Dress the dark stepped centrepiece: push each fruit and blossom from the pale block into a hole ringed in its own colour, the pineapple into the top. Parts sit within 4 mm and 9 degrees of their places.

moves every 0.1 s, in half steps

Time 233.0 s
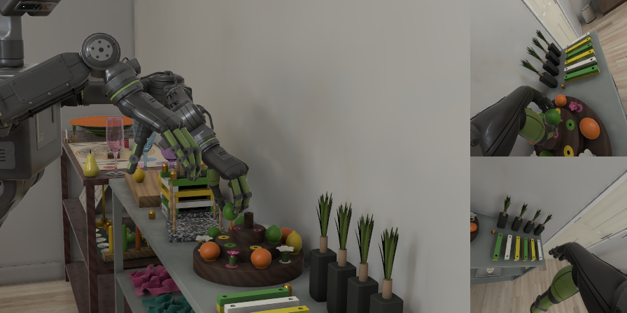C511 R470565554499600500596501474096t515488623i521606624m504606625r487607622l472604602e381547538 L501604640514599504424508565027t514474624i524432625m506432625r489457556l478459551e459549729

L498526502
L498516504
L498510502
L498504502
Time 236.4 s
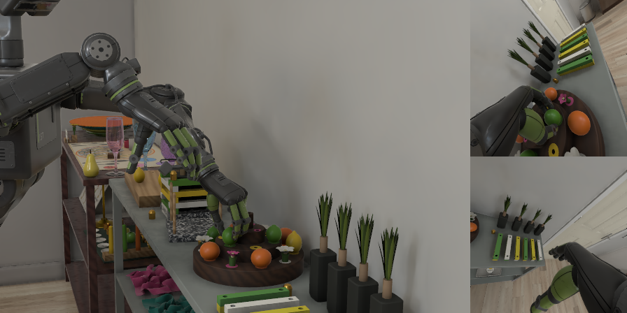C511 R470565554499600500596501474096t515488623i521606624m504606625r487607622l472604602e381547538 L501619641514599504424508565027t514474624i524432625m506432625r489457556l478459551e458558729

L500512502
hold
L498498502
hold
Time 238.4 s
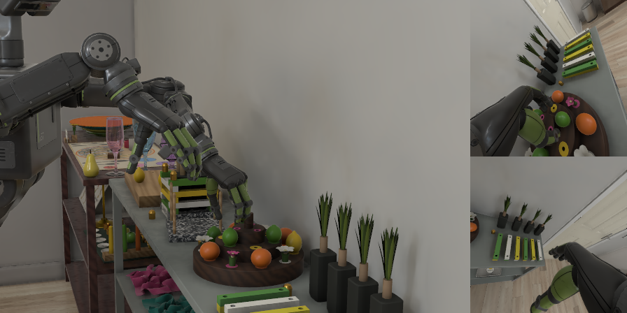C511 R470565554499600500596501474096t515488623i521606624m504606625r487607622l472604602e380547538 L501608643514599504423508564046t515484624i524423625m506423625r490459565l478460558e458553731

Re502500500 L483430556500492500500e497456550
L477436578500490500500r500501501l501500501e491452570
L472444590500490500500
L468452595500490500500l501501501
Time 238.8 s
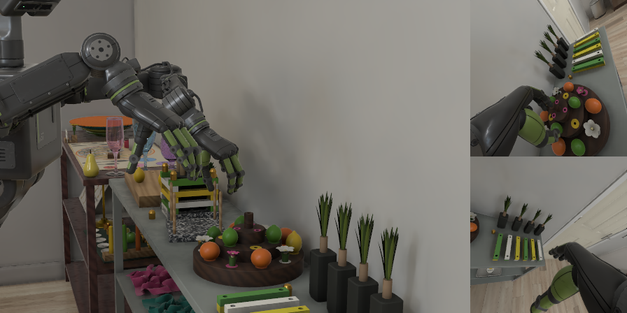C511 R470565554499600500596501474096t515488623i521606624m504606625r487607622l472604602e381547538 L496595659515599505419509558046t515484624i524423625m506423625r490460566l479460559e456544745

L468458597500488502500
L468462599500488502500
L468464601502490500500e458478587
L468468601502490500500e453480585
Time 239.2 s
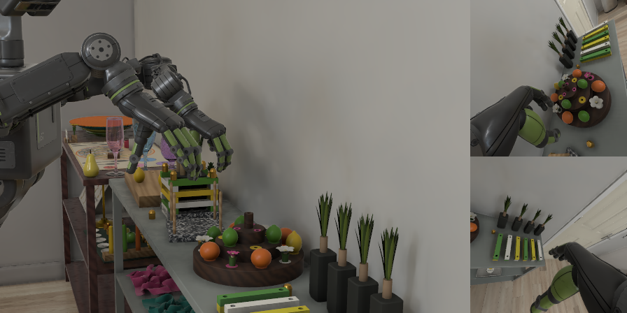C511 R470565554499600500596501474096t515488623i521606624m504606625r487607622l472604602e380547538 L490588678514599506415509552046t515484624i524423625m506423625r490460566l479461560e449540764

L468472601500490502500e447488579
L468472603500488502500e439492581
L468474603502488502500e433494579
L466474603502490500500e425498575
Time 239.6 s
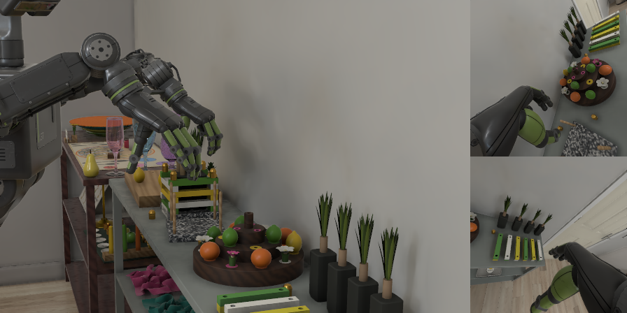C511 R470565554499600500596501474096t515488623i521606624m504606625r487607622l472604602e380547538 L482581702513599507411509544046t515484624i524423625m506423625r490460566l479461560e435538782

L466476603500490500500e417504571
L468476603500490500500e409508568
L468476603500490502500
L466478603500490502500
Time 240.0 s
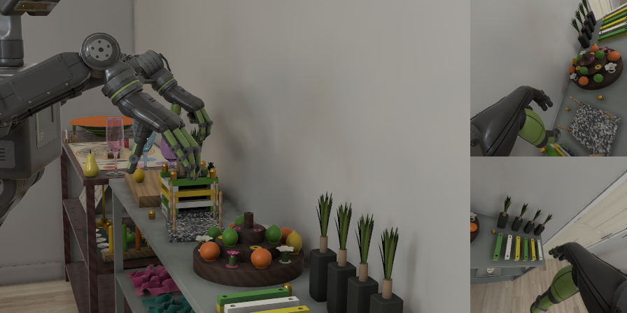C511 R470565554499600500596501474096t515488623i521606624m504606625r487607622l472604602e380547538 L475577724513599508408509537046t515484624i524423625m506423625r490460566l479461560e416540797

L466478603500488500500
L468480603502488500500
L468480603502490500500
L468480603500490500500
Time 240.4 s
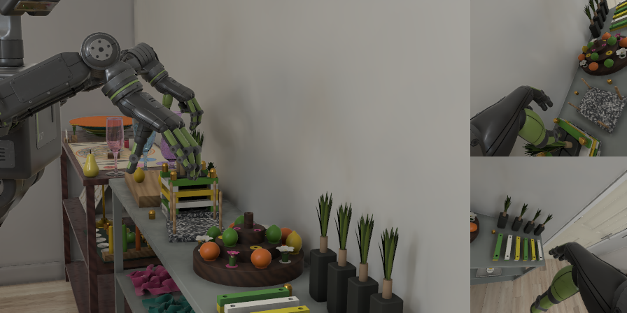C511 R470565554499600500596501474096t515488623i521606624m504606625r487607622l472604602e380547538 L468573746512599509405509530046t515484624i524423625m506423625r490460566l479461560e393545805

L468480603500490500500
L468484603500488502500
L468488605502488502500e424532497
L468492603502490500500
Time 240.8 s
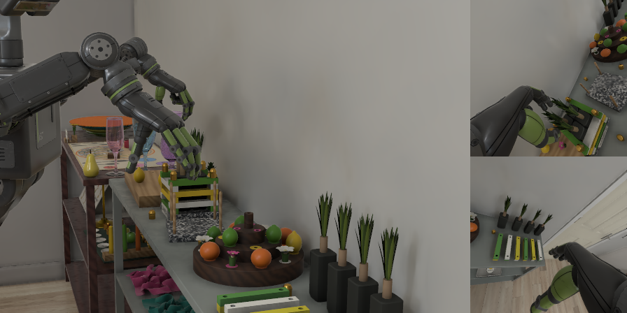C511 R469565554499600500596501474096t515488623i521606624m504606625r487607622l472604602e381547538 L460570768511599510403509522046t515484624i524423625m506423625r490460566l479461560e374551806

L470506602500490500500
L472520600500490500500
L476542594502488500500e436524485
L479560584502488500500e442524483
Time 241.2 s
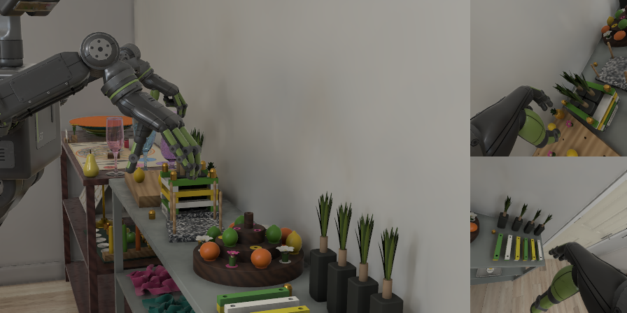C511 R469565554499600500596501474096t515488623i521606624m504606625r487607622l472604602e381547538 L455575787511599511402509515046t515484624i524423625m506423625r490460566l479461560e359557803

L481572576500490500500e450522481
L483580572500490500500
L487584566502490500500
L487586562502488500500
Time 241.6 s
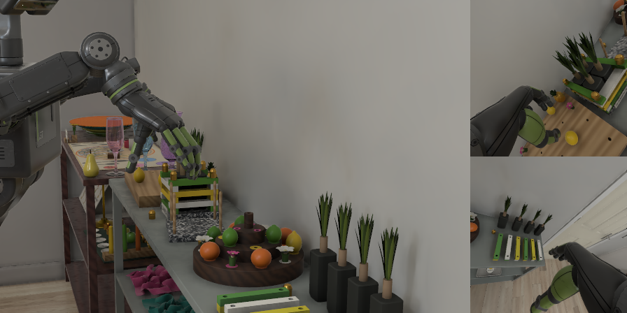C511 R469565554499600500596501474096t515488623i521606624m504606625r487607622l472604602e380547538 L451594804509599512401509507046t515484624i524423625m506423625r490460566l479461560e350560799

L489582552500490500500e482512492
L489580544500490500500e490512494
L493566530e494510496
L496552518
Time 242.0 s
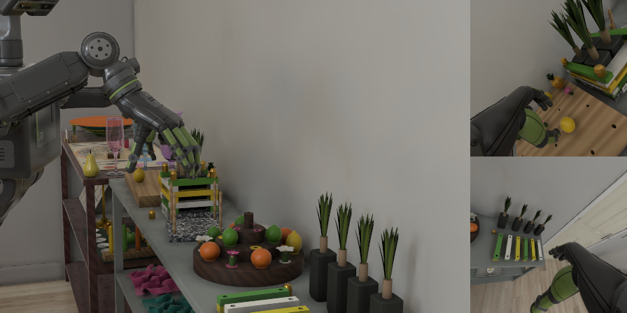C511 R469565554499600500596501474096t515488623i521606624m504606625r487607622l472604602e381547538 L449610813509599512400509501046t515484624i524423625m506423625r490460566l479461560e347562798

L498540508
L500528500
L500516498
L500510500
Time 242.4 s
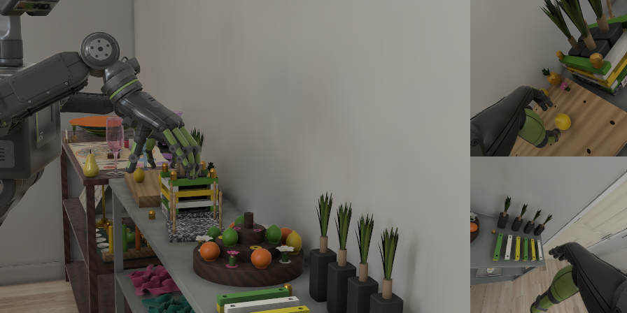C511 R469565554499600500596501474096t515488623i521606624m504606625r487607622l472604602e381547538 L449616813509599512400509501046t515484624i524423625m506423625r490460566l479461560e347562798

L500504500
hold
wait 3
L502500498
L502500496
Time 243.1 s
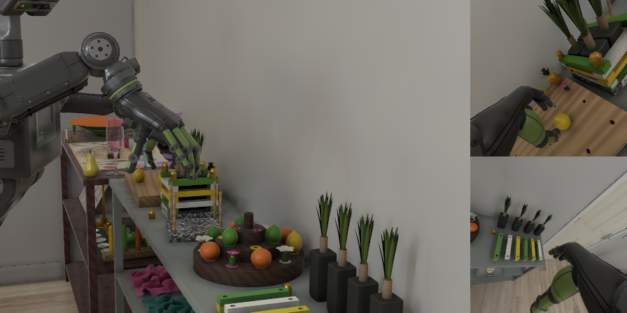C511 R469565554499600500596501474096t515488623i521606624m504606625r487607622l472604602e381547538 L449616813509599512400509501046t515484624i524423625m506423625r490460566l479461560e347562798

hold
hold
hold
L500510502
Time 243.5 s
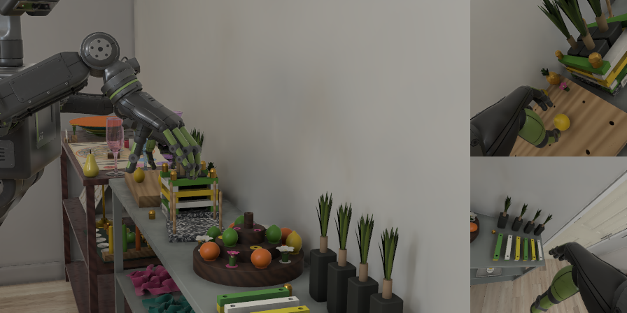C511 R469565554499600500596501474096t515488623i521606624m504606625r487607622l472604602e381547538 L449617813509599512400509501046t515484624i524423625m506423625r490460566l479461560e347562798

L500520502
L502530500e504508500
L500536500
L500530502
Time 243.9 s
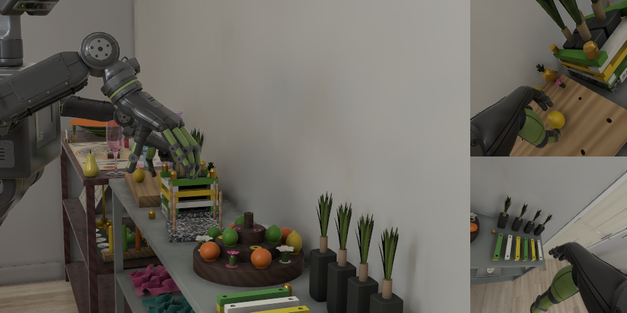C511 R469565554499600500596501474096t515488623i521606624m504606625r487607622l472604602e380547538 L449623813509599512400509501046t515484624i524423625m506423625r490460566l479461560e348563798

L500520500
L500510500
L500506500
hold
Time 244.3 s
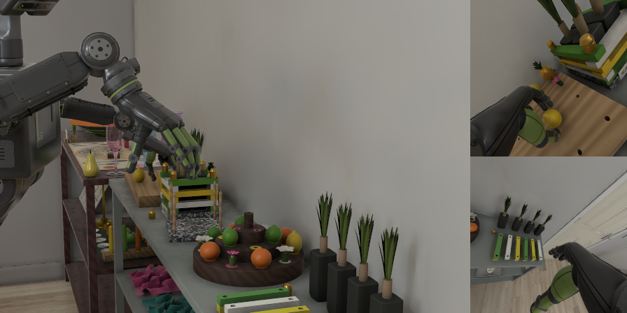C511 R469565554499600500596501474096t515488623i521606624m504606625r487607622l472604602e380547538 L449626813509599512400509501046t515484624i524423625m506423625r490460566l479461560e349563799

hold
hold
L500498500500498500500t500488500i500512500m501512500
hold
Lt500495500i500505500m500504500
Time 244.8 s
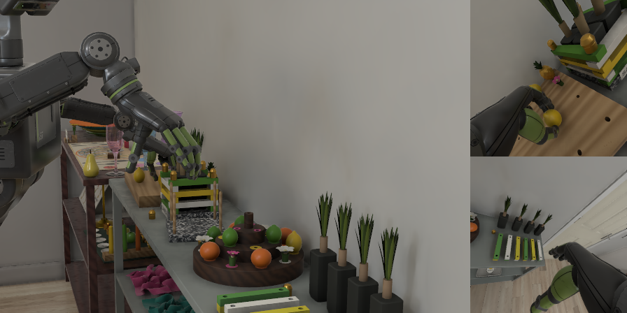C511 R469565554499600500596501474096t515488623i521606624m504606625r487607622l472604602e380547538 L449626813509599512400509500031t515477625i524431626m507431626r490460566l479461560e349563799

Lt501488497i499504498m499504498r500499499l500500499
Lt503473491i498511496m499510495r500500497l500500498
Lt504461484i497519494m499518492l501500497
Lt504463484i497520494m500518492r500500497
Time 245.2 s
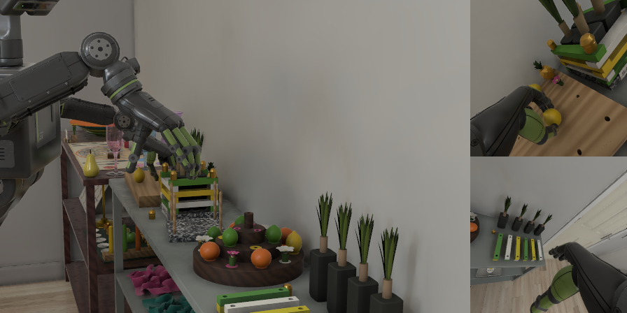C511 R469565554499600500596501474096t515488623i521606624m504606625r487607622l472604602e380547538 L449626813509599512400509500028t516474624i524431625m505431625r490460563l479461557e349563799

L502496500t504462484i497522493m500520492r500500497l501499497
L502490500t503463484r500500497
L502480498t503465485i498521493m499519492r500500497l500500498
L502468498t502468487i498518494m499516493r500500497l500500498
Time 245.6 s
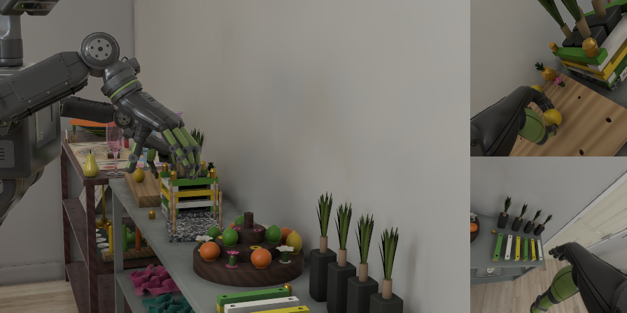C511 R469565554499600500596501474096t515488623i521606624m504606625r487607622l472604602e380547538 L449623813509599512400509500027t515474624i524432625m506432625r490460560l479461554e348563799

L502456498t502471490i498516496m500514495l500500498e494500498
L508440494t501474491i498514496m500513495r500499498l500499498e498498500
L516426490t501476492i498513496m500512495r500499498e506494504
L530414479t501478493i498513497m500511496l500499499e524492510
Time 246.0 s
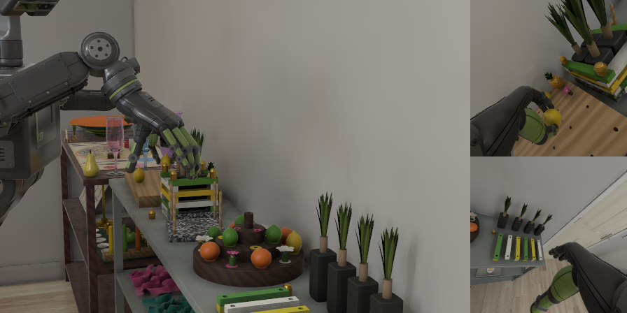C511 R469565554499600500596501474096t515488623i521606624m504606625r487607622l472604602e381547538 L452610811509599512400509500028t515474624i524432625m506432625r490459557l479460552e348562799

L545410467t501479494i498512497r500499499l500499499
L559410459i498511497m500510496
L565418455t501477493r499499499l500499499
L569422451
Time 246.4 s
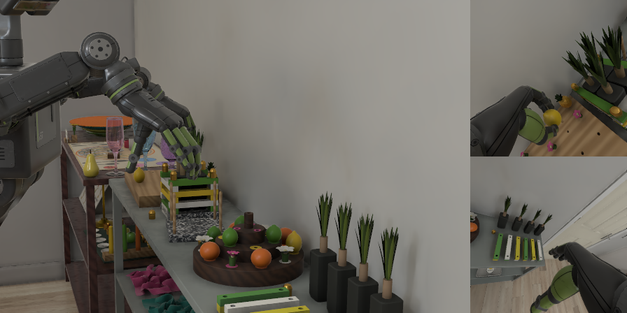C511 R469565554499600500596501474096t515488623i521606624m504606625r487607622l472604602e380547538 L464591803509599512400509500028t515475624i524432625m506432625r490459556l478458551e360557803

L569424451t502474491i498513496m500512495r499499499
L571424449t502472490i498514496m500513495r500498499
L569430447t503471490i498515496
L567436437t503470490m500514495
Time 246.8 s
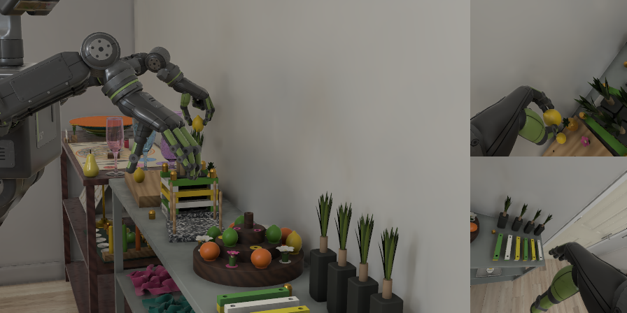C511 R470565554499600500596501474096t515488623i521606624m504606625r487607622l472604602e380547538 L479576792508599512400508500028t515475624i524432625m506432625r490457556l478458551e378550806

L563444427
L554458413t502471490m499513495
L544472401t502473491i498514496
L534484395t502474492m499512496
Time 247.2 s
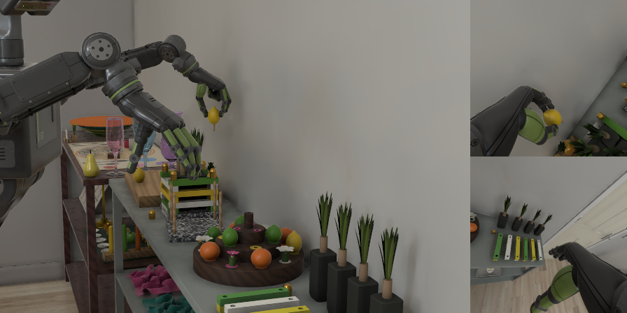C511 R470565554499600500596501474096t515488623i521606624m504606625r487607622l472604602e380547538 L491568772509599512400509500028t514475624i524432626m506432625r490457556l478458551e397543804

L530492392t502475492i498513496e574464473
L526498390t502476492
L524498390
L520504390m500511496
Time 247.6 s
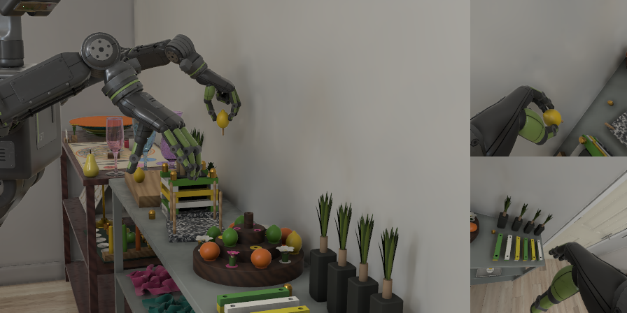C511 R470565554499600500596501474096t515488623i521606624m504606625r487607622l472604602e381547538 L497568749509599512400509500028t514475624i524432625m505432625r490457556l478458551e413536798

L520504390
L518506388e577470441
L518506390
L518508390
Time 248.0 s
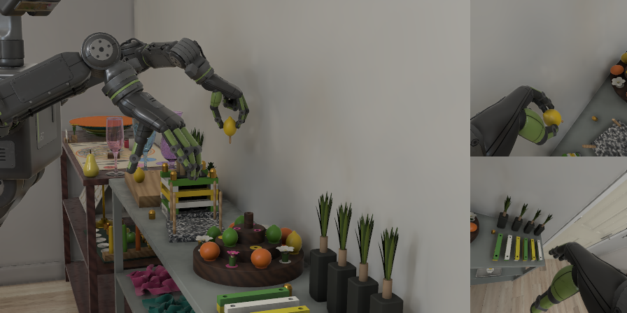C511 R470565554499600500596501474096t515488623i521606624m504606625r487607622l472604602e380547538 L502569724508599512400509500028t514475624i524432625m505432625r490457556l478458551e430530785

L516510392
L516512392e563486419
L516514392e560486411
L516514392e554494409
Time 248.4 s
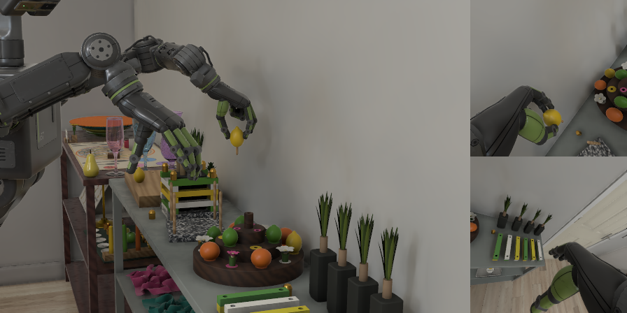C511 R470565554499600500596501474096t515488623i521606624m504606625r487607622l472604602e380547538 L506572700508599512400508500028t514475624i524432625m505432625r490457556l478458551e444527768

L516516394e548500405
L514518392e542502401
L514520394
L514524394
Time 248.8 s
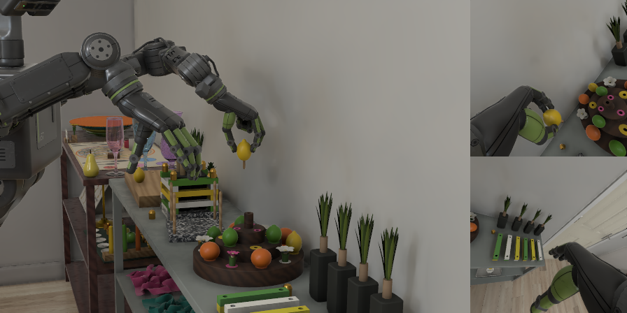C511 R470565554499600500596501474096t515488623i521606624m504606625r487607622l472604602e380547538 L510577677508599512400508500028t514475624i524432625m505432625r490457556l478458551e453528746

L514528394
L514530396500502498500
L514536398e506522392
L512542402e500538394
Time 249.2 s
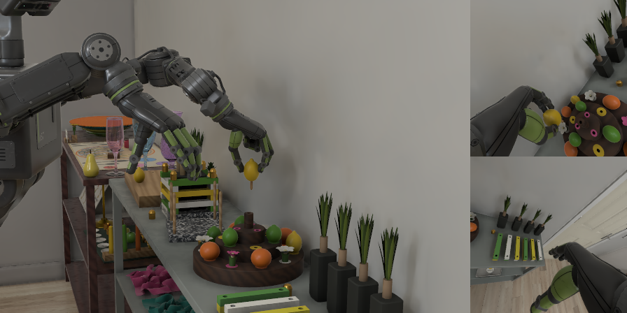C511 R470565554499600500596501474096t515488623i521606624m504606625r487607622l472604602e380547538 L514585654508599513400508501028t514475624i524432625m505432625r490457556l478458551e457533724

L512548404e496568394
L509560420e490576408
L507566438e483564424
L505564462e483558446
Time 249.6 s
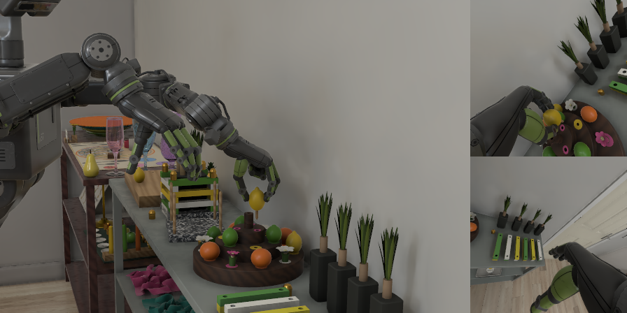C511 R470565554499600500596501474096t515488623i521606624m504606625r487607622l472604602e381547538 L516598637508599513400508501028t514475624i524432625m505432625r490457556l478458551e455546704

L502554482e489552468
L500540496498500498500
L498528502
L498516504
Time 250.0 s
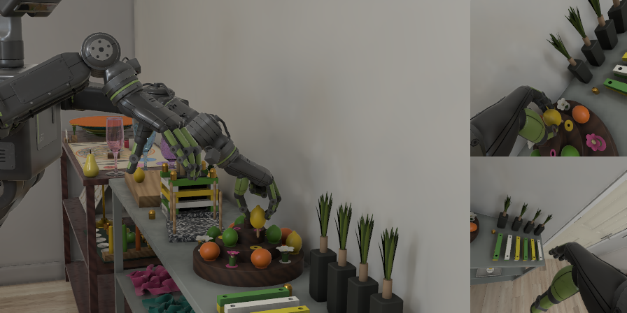C511 R470565554499600500596501474096t515488623i521606624m504606625r487607622l472604602e381548538 L517607636509599512400509501028t514475624i524432625m505432625r490457556l478458551e454554700

L498510504
hold
hold
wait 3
L496496504
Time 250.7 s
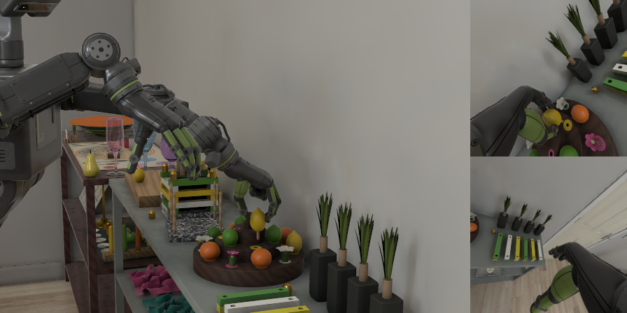C511 R470565554499600500596501474096t515488623i521606624m504606625r487607622l472604602e381548538 L517608636509599512400509501028t514475624i524432625m505432625r490457556l478458551e454555700

L494496506
hold
hold
hold
L498498502
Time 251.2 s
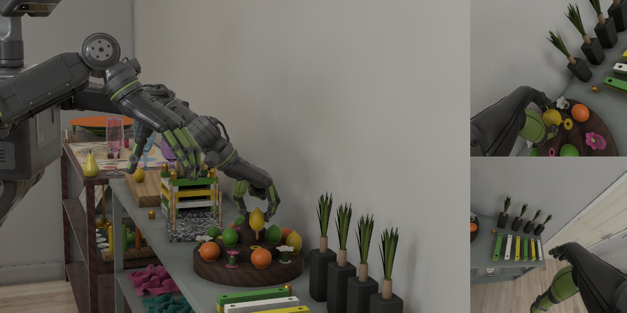C511 R470565554499600500596501474096t515488623i521606624m504606625r487607622l472604602e381548538 L516608636509599512400509501028t514475624i524432625m505432625r490457556l478458551e454555701

L496502502
L494508502
L494510504
L494510504
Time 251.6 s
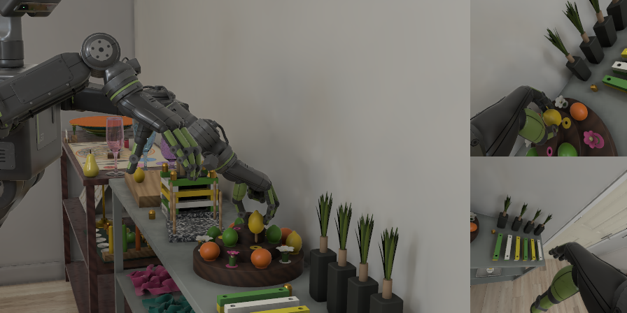C511 R470565554499600500596501474096t515488623i521606624m504606625r487607622l472604602e381548538 L516609636509599512400509501028t514475624i524432625m505432625r490457556l478458551e454556701

L496508504
L496508502
L498508502
L498508502
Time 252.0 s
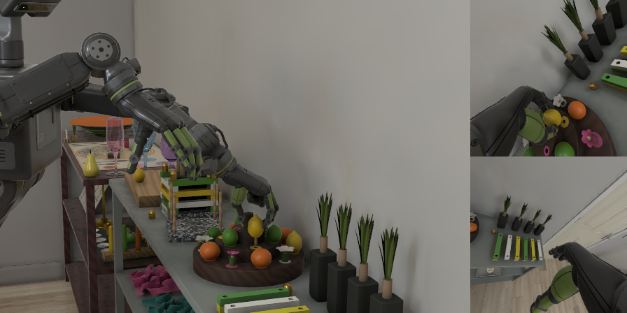C511 R470565554499600500596501474096t515488623i521606624m504606625r487607622l472604602e381548538 L516612636509599512400509501028t514475624i524432625m505432625r490457556l478458551e454558701

L498508502
L496510502
L498510504e496518492
L498508504e494522496
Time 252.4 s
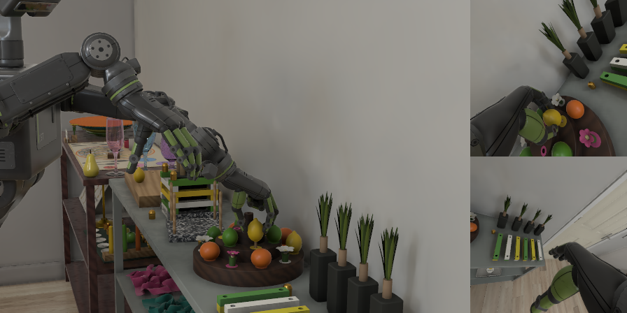C511 R470565554499600500596501474096t515488623i521606624m504606625r487607622l472604602e381547538 L516614636509599512400509501028t514475624i524432625m505432625r490457556l478458551e454560701

L498510504e494518496
L498512504t502475492i498514496m501512496e496510494
L498514504
L498512504
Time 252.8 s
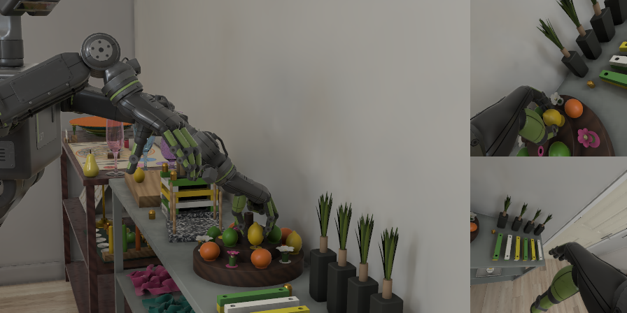C511 R470565554499600500596501474096t515488623i521606624m504606625r487607622l472604602e381547538 L516617637509599512400509501028t514475624i524432625m507432625r490457556l478458551e453562701

L498512504
L496512504
L496514504
L498512502
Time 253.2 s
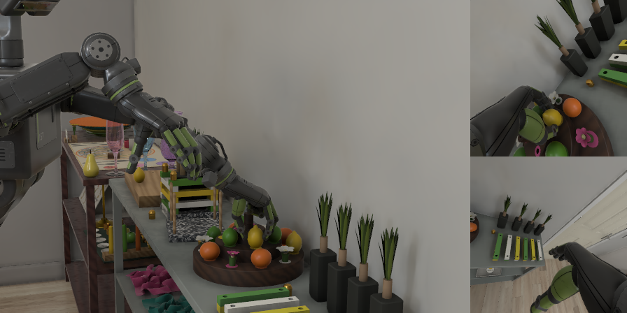C511 R470565554499600500596501474096t515488623i521606624m504606625r487607622l472604602e381547538 L516618636509599512400509501028t514475624i524432625m507432625r490457556l478458551e453563701

L498498502500500500500
hold
hold
L498498504
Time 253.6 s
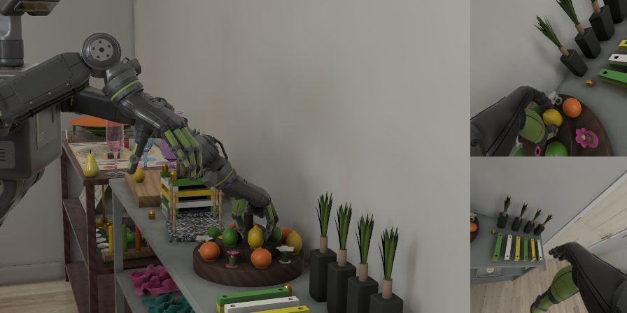C511 R470565554499600500596501474096t515488623i521606624m504606625r487607622l472604602e381547538 L516618636509599512400509501028t514475624i524432625m507432625r490457556l478458551e453563700

hold
hold
L498498504500498502500t502479494i498512497m499510496
Lt501491498i499505499m500504499
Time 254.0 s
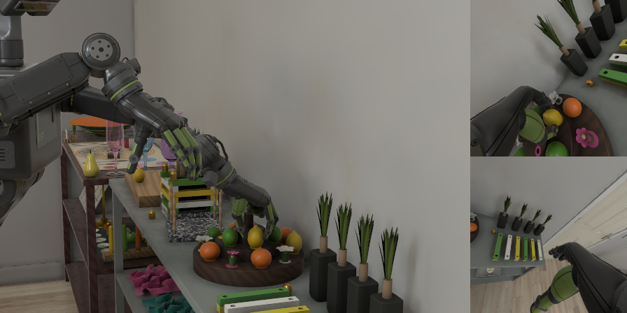C511 R470565554499600500596501474096t515488623i521606624m504606625r487607622l472604602e381547538 L516618637508599512400508500028t514475624i524432625m506431625r490457556l478458551e453563700

Lt500501500i500499500m500499500
Lt500503500i500497500m501497500
Lt500504500i500496500m500495500
L496496502t500507500i500493500m500493500r500502504l500501503
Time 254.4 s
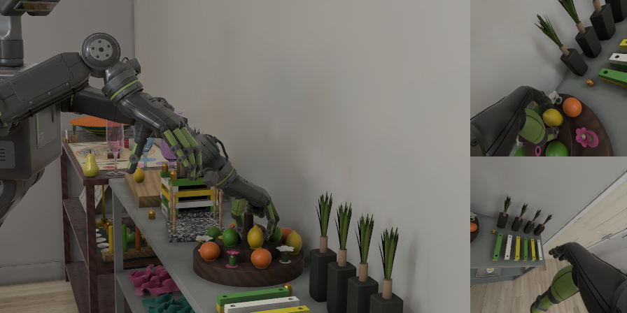C511 R470565554499600500596501474096t515488623i521606624m504606625r487607622l472604602e381547538 L516618637508599512400508500034t514478624i524429625m507428625r490457556l478458551e453563700

L498488502t501505500i499494500m499495500
L498476502i499497500m500498500r500502507l501502506
L498464504t501500500r500500504l500501503
L498454506i500501500m500501500r500500504l500500503
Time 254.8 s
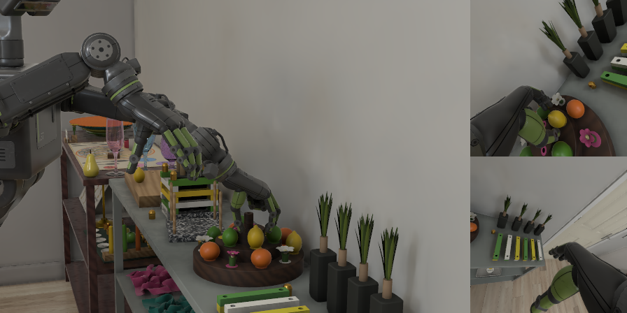C511 R470565554499600500596501474096t515488623i521606624m504606625r487607622l472604602e381547538 L515613637508599512400508500044t515482624i523424626m507424626r490459562l478460556e453561701

L498442520r500500502l500500502
L495434538500498500500r500500502
L491434566r500500502e521468568
L488438590500496500500l501500501e520466590
